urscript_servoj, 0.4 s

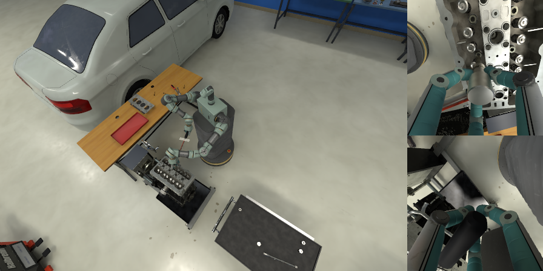R joints 122 8 -123 138 100 -67 17, 335 -48 913, 20 -2 -98, -60 79 -14, 4, tips 0 -10 147, 9 5 147, -9 4 146. L joints 85 21 -62 63 114 -133 -58, 657 192 981, 14 4 -99, 79 60 14, 15, tips 0 24 146, 11 -5 145, -10 -3 145. Torso joints 322. Base. Camera 685 885 2515, -25 -43 -87, -78 62 -9
servoj([2.1297, 0.1387, -2.1393, 2.4150, 1.7533, -1.1629, 0.2996]) # right
rq_move(248) # right
set_thumb([0.000, -0.010, 0.147]) # right
set_index([0.009, 0.005, 0.147]) # right
set_middle([-0.009, 0.004, 0.146]) # right
servoj([1.4803, 0.3594, -1.0807, 1.0969, 1.9971, -2.3252, -1.0175]) # left
rq_move(229) # left
set_thumb([0.000, 0.024, 0.146]) # left
set_index([0.011, -0.005, 0.145]) # left
set_middle([-0.010, -0.003, 0.145]) # left
set_torso([0.322])
set_base([0.000, 0.000, 0.0000])

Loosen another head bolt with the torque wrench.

servoj([2.1068, 0.1239, -2.1542, 2.4148, 1.7090, -1.1714, 0.3376]) # right
rq_move(254) # right
set_thumb([0.000, -0.008, 0.146]) # right
set_middle([-0.007, 0.002, 0.144]) # right
servoj([1.4610, 0.3679, -1.0720, 1.1140, 1.9658, -2.3043, -1.0303]) # left
rq_move(207) # left
set_thumb([-0.001, -0.011, 0.124]) # left
set_index([-0.016, 0.015, 0.122]) # left
set_middle([0.020, 0.023, 0.113]) # left
set_base([0.000, 0.000, 0.0003])
